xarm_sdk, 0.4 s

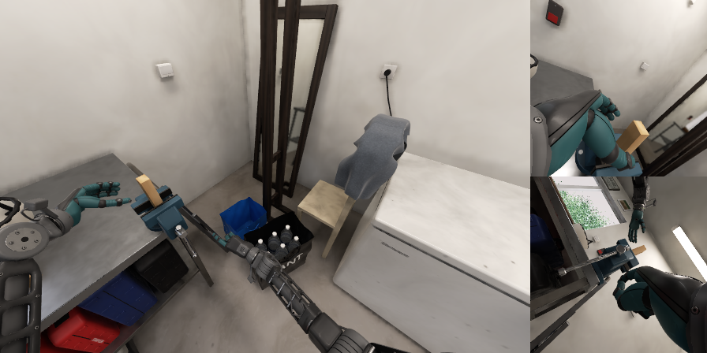R 671 -139 834, 92 4 -39, 31 55 78, 0, tips 33 78 95, 29 110 121, 5 40 64, -10 37 59. L 783 109 1170, 24 -86 -45, -96 -27 0, 76, tips 15 -1 124, 21 -92 126, 4 -92 125, -12 -93 122. Base. Camera 230 -47 1561, 62 -42 -66, -56 -83 0
right.set_servo_cartesian([670.9, -139.3, 834.0, 116.7, 29.4, 106.4])
right.set_gripper_position(0)
right.move_thumb(32.7, 77.9, 94.9)
right.move_index(28.7, 109.6, 121.3)
right.move_middle(5.2, 39.9, 64.2)
right.move_ring(-9.9, 37.5, 59.0)
left.set_servo_cartesian([782.7, 109.2, 1170.5, -179.6, -63.3, -74.9])
left.set_gripper_position(669)
left.move_thumb(15.1, -1.3, 124.3)
left.move_index(21.0, -91.9, 125.6)
left.move_middle(4.1, -91.9, 125.4)
left.move_ring(-12.5, -92.9, 121.6)
base.move(0.0, 0.0, 0.0)

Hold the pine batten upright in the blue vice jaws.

right.set_servo_cartesian([672.6, -136.2, 832.1, 116.0, 30.0, 106.4])
right.move_thumb(32.8, 78.4, 94.4)
right.move_index(28.8, 109.4, 121.5)
right.move_middle(5.2, 39.5, 64.8)
right.move_ring(-9.9, 37.5, 58.9)
left.set_servo_cartesian([786.7, 107.3, 1169.5, -179.9, -64.5, -73.9])
left.set_gripper_position(667)
left.move_thumb(15.2, -1.6, 124.9)
left.move_index(21.0, -91.8, 125.7)
left.move_middle(4.1, -92.0, 125.4)
left.move_ring(-12.5, -92.9, 121.7)
base.move(-0.1, 0.0, 0.0)
